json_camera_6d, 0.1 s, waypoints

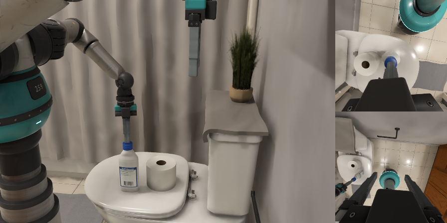R 58 -99 661, 0 94 35, -14 34 -93, 80. L -158 109 1185, 1 98 21, -99 4 -13, 0. Camera 742, 0 -94 -35
{"right": {"position": [0.058, -0.099, 0.661], "rotation": [0.991, 0.046, -0.127, -0.135, 0.344, -0.929], "gripper": 0.080}, "left": {"position": [-0.158, 0.109, 1.185], "rotation": [0.132, 0.209, -0.969, -0.991, 0.042, -0.126], "gripper": 0.000}}

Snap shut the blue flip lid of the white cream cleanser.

{"right": {"position": [0.058, -0.099, 0.662], "rotation": [0.991, 0.046, -0.127, -0.135, 0.344, -0.929], "gripper": 0.080}, "left": {"position": [-0.158, 0.103, 1.183], "rotation": [0.132, 0.193, -0.972, -0.991, 0.039, -0.127], "gripper": 0.040}}
